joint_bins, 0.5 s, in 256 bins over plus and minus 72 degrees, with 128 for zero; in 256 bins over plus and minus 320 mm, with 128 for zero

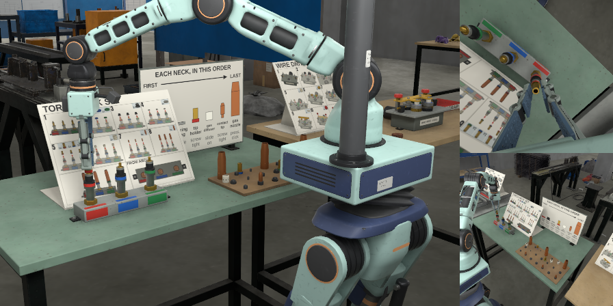R joints -41 58 0 56 0 66 -13, 528 432 155, 0 0 -100, -81 59 0, 21. Torso joints 430. Base. Camera -822 1045 586, 75 -60 -28, -62 -78 0

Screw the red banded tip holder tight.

136 129 144 127 113 130 37 39 128 128 128 128
